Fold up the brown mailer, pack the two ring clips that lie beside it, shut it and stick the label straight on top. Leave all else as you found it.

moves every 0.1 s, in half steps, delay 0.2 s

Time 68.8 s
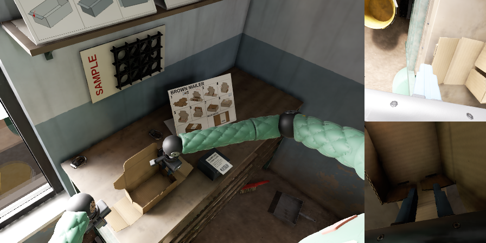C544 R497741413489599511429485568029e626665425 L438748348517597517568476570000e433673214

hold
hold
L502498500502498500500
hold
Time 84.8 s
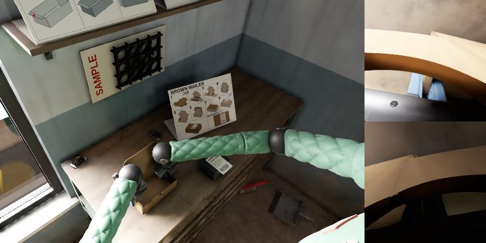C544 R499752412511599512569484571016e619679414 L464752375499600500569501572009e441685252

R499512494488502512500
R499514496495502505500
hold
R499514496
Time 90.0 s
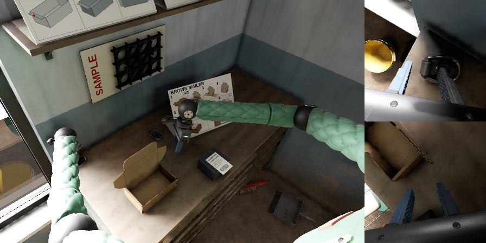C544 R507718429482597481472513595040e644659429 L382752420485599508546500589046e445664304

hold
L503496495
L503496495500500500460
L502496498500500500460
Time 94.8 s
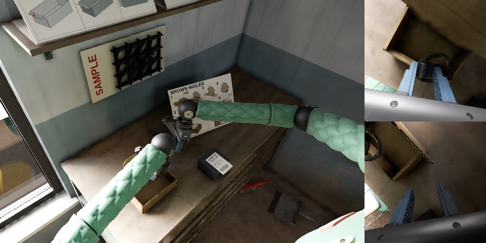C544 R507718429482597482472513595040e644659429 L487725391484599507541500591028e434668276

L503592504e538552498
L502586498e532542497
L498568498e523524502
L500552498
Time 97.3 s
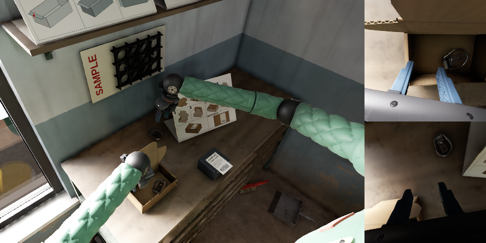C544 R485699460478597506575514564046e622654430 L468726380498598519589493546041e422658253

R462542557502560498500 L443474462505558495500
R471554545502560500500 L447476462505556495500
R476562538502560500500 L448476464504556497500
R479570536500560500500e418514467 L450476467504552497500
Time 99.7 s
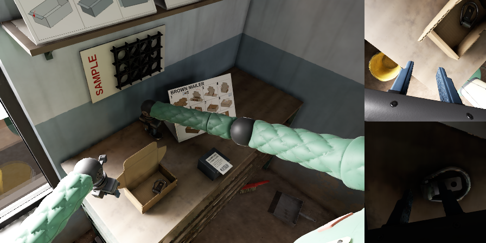C544 R471753486499598520589510456046e576663409 L447718367518597518596487475041e413641234

R504496497500500500460
R502494500500500500460
R504494497500500500460
R504494497500500502466
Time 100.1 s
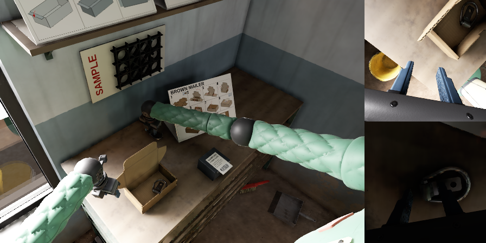C544 R471753486499598520589510456034e575663408 L447718367518597518596487475041e413641234

R506492497
R504468499
R504436499
R502402502e501468522
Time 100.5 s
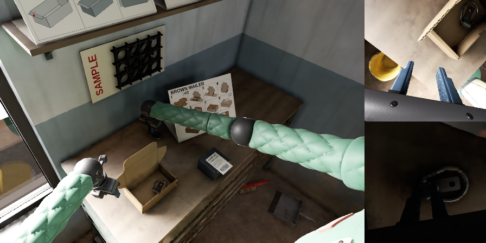C544 R471749486499598520589510456018e577663409 L446718367518597518596487475041e413641234

R504392499500500500500e502464524
R504424499e486470512
hold
R502496498
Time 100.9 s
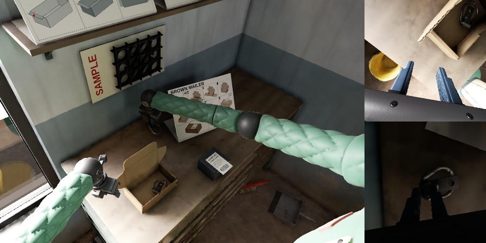C544 R471733486498598521589511456018e584660416 L447718367518597518596487475041e413641234

hold
hold
hold
R508494499
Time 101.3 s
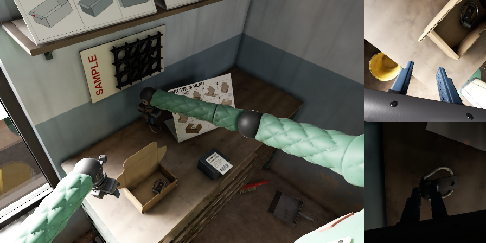C544 R470733486499598520589510456018e584659416 L446718367518597518596487475041e413641234

R508492501
hold
hold
hold
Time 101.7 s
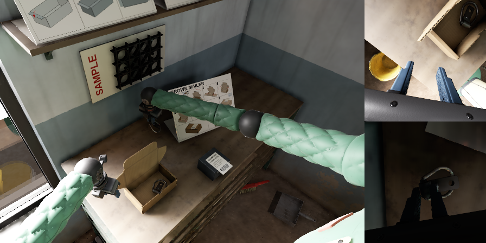C544 R471732487499598520589510456018e584660416 L447718367518597518596487475041e413641234

R530492461
R559488424500498500500
R578488407500490500500e601546512
R574484407498480500500e593532510
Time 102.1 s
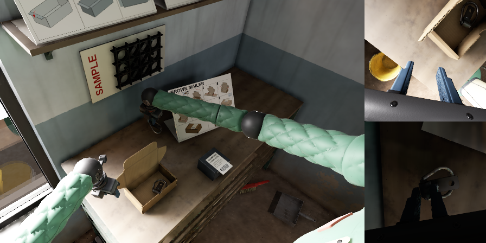C544 R478731477498598521590511457018e595665417 L446718367518597518596487475041e413641234

R573484411498472498500e584524507
R571486410498466498500e586520505
R571484412498464498500e584514507
R575484409500464500500e586510505
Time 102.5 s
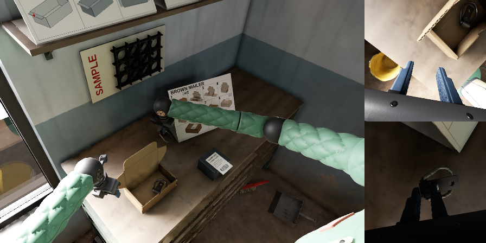C544 R491729461495598520596511473017e618670420 L447718367518597519596487475041e413641234

R575482409500464500500e582506503
R568482408498464498500e571502501
R551482401498464498500e551502500
R527486392498464498500e524504498
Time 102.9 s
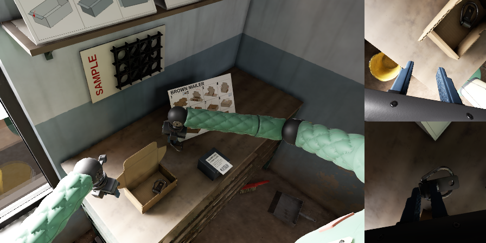C544 R505725442490598519599511499017e637672421 L447718367518597519596487475041e413641234

R493490390500462498500e489508496
R463490396500464500500e456510493
R440492402498464500500e434510490
R430494406498464500500e421510488
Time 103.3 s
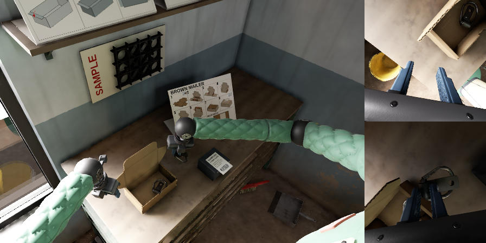C544 R503723418485598515596510527017e639673420 L447718367518597518596487475041e413642234

R426496406500462500500e413510488
R429496408500464500500e413508486
R429498412500464500500e412506484
R430504414500464500500e412504480
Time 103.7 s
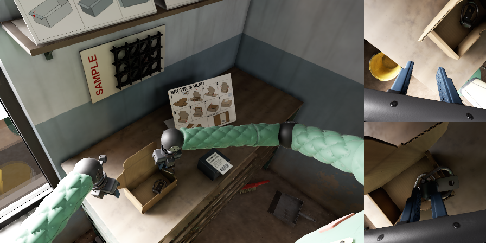C544 R489723401483598511587510548017e623675418 L446718367518597518596487475041e413642234

R427526425500462500500
R430548442500466500500
R443572471500476500500
R459582496500488502500
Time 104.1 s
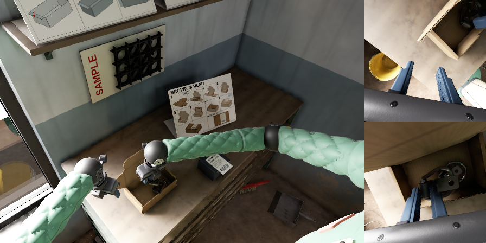C544 R472731385481598506570509571017e607676413 L447718367518597518596487475041e414642234

R479582507e474520474
R493568507
R501554506
R503542504
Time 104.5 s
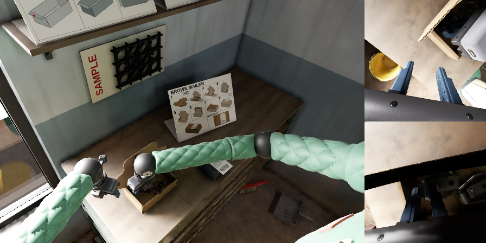C544 R467747386481598505568510573017e602680408 L447718367518597518596487475041e414642234

R500526502
R502516500500500500514
hold
hold
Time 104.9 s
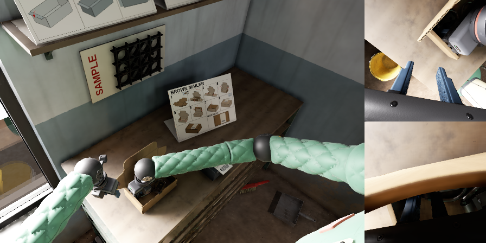C544 R467752386481598506568509573023e602682406 L447718366518597519596487475041e414641234

R504508501
hold
hold
R504472501 L502488502500504502509
R504436501e495478517 L503482506500510502500
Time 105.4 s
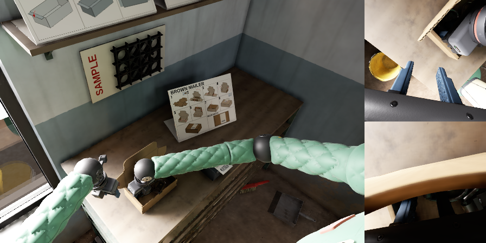C544 R467752386481598505568509573031e601683406 L447718367518597518596487475041e414642234

R502404500e492466526 L503476508500514502500
R506396497500496500519e490464526 L505476505500514502500
R520400489500482498500e497462529 L505474503500514502500
R534408482501466496500e503458534 L505474505503514504500
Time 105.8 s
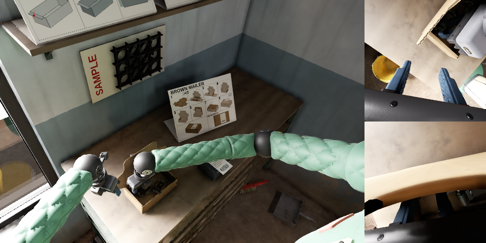C544 R468733386481598505566509575040e602677411 L447714368518597517593488466050e413640236

R543416477501454494500e506454538 L503474508503514504500
R547408474501448494500e504448540 L504476510500516502500
R549410474501448492500e504446536 L502478512500514502500
R549408474503448491500e501444534 L502480514500514502500
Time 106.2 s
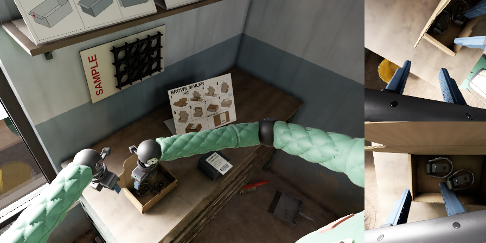C544 R475718382483599501543507590051e605668419 L447710370518597516590490457050e412638238

R549408476503448493500e501444532 L503482516501514504500
R552408482503448493500e503444534 L505484517501516504500
R555416503501448492500 L505488519501514504500
R551426526501446492500 L505494521500514502500
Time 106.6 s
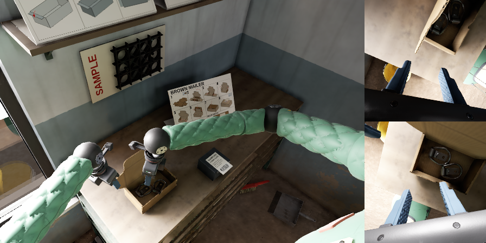C544 R484700377488599498508503600051e608656427 L447707373518597515585492448050e412637242

R530454560501446492500 L503496522500514502500
R501482585503446491500 L503496522500514502500
R477498595503448491500 L503496520500512502500
R460498591503450493500 L503498516500510502500
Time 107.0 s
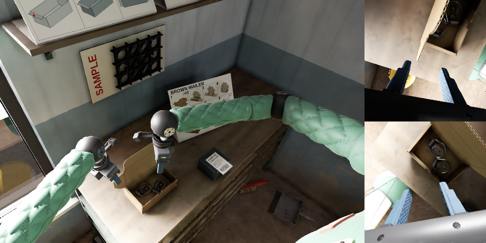C544 R490690388495600496469503595051e612645433 L447706378518597513579494439050e412638247

R451494587503450493500 L502498514500510502500e503500530
R453496576503454495500 L504498514502510502500
R459494563501460496500 L506496513502508502500
R471496549502470498500 L506496511500508502500
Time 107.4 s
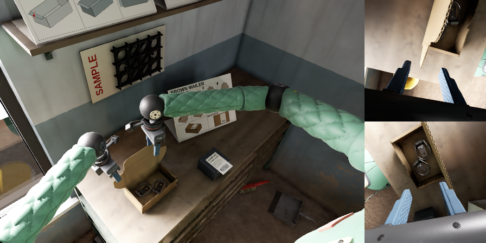C544 R480690406501600496439504579051e604637434 L447706381518598512574495433050e412637250

R484494529502482500500 L505494507
hold
hold
hold
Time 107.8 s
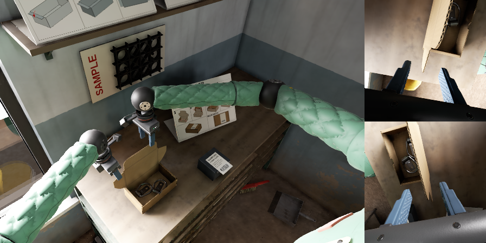C544 R476690413503600497428504569051e600635434 L447706383518598512572495431050e413637253

hold
hold
R500500500
R500500498e483498495
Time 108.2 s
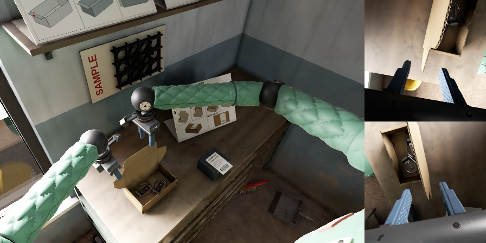C544 R476690413503600497428504569051e600635434 L447706383518598512572495431050e413637252

hold
hold
hold
hold
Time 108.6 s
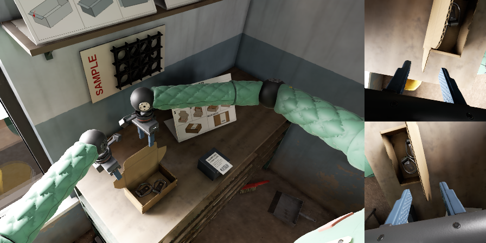C544 R476690413503600497428504569051e600634434 L447706383518598512572495431050e413637252

R508530499502500502480 L508526501503500504480
R512562498503502504465 L513552504505502505466
R512564498 L513554504
R506538501500500502485 L509534507500500502485
R502516500 L507516503
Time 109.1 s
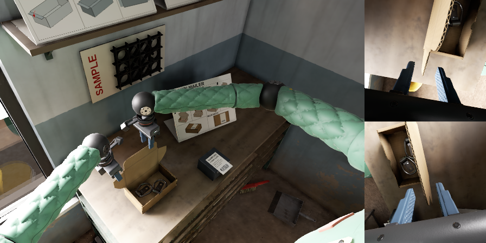C544 R477698413502600498428502570017e602639433 L449713383516598514572498430017e414641253

R502506498500500500488 L504506499500500500488
hold
R504498497505500503500
R507500495519500519500
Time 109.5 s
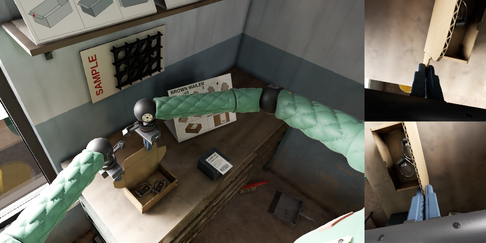C544 R477702413502600498428502570002e602640432 L449717384516598513572498430002e415642254

R513502492536500535500
R517504489544500546500 L504498499
R517504489546500547500
R515506490546500547500e550528498
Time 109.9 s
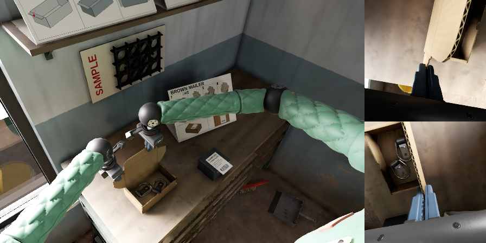C544 R478702412485598515430479568002e611642434 L449717384516598513571498430002e415642254

R513508490546500547500e545538493
R509510493546500547500e542550485
R509512493546500547500e539560478
R509512494548500549500e534564472
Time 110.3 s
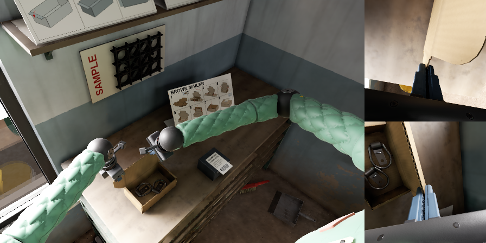C544 R480704409451573547447432551003e622649433 L449717384515598514572499430002e415642254

R509512494543500544500
R507508495529500530500
R504502499507500509514
R500492502483500482500
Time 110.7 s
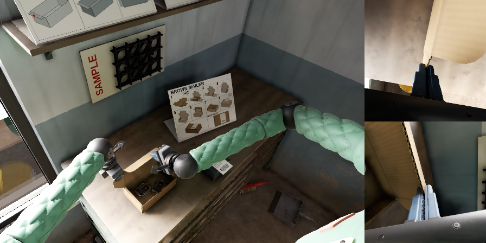C544 R482706408434540564471408528002e629660428 L449717384515598514572499430002e415642254

R502482502464500463532
R506464497454500453500e461426533
R511454490454500451516e456422531
R511438490454500453500e453426526 L504498497500500500500
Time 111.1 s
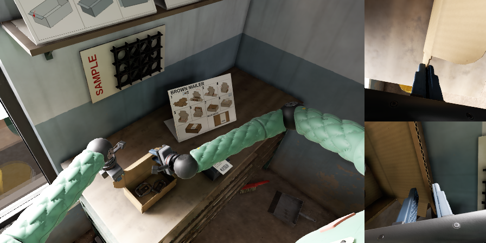C544 R482704409443560556457420542034e625652432 L449717384515598514572499430002e415642254

R511440494457500456500e458438519
R515470518460498468500
R520506539462498478500
R530532560461498482500
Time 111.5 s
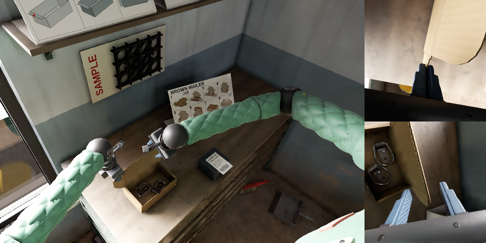C544 R483694407466589532436454562051e620639436 L449717384515598514572499430002e415642254

R533536566459496482500
R530534562461496484500
R527532554463498486500
R521526545470498489500
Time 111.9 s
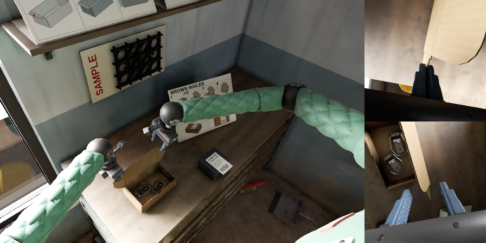C544 R488700419479598505430481569051e625640437 L449717384515598514572499430002e415642254

R518520534476498492500
R511508520487498494500
R507502507
R504498499500500500500
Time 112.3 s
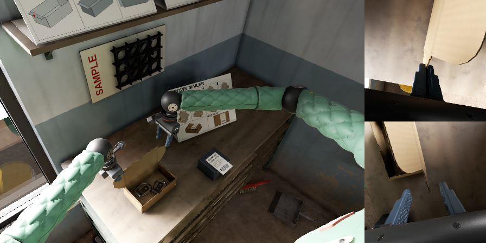C544 R492706428486598485429501570051e626641436 L449717384515598514572499430002e415642253

hold
R502502498500502500480 L504498499
R495528495500502502500
R491554491500502502465
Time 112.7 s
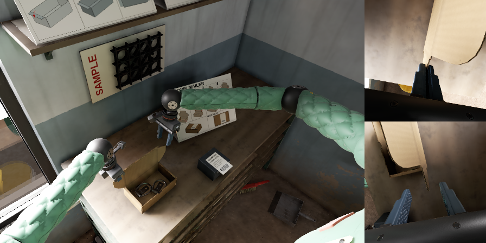C544 R492706429487598484429502570051e626642436 L449717384515598514572499430002e415642254

R492556489e476526488
R495536493502500502487
R499516496
R502504498500500500488
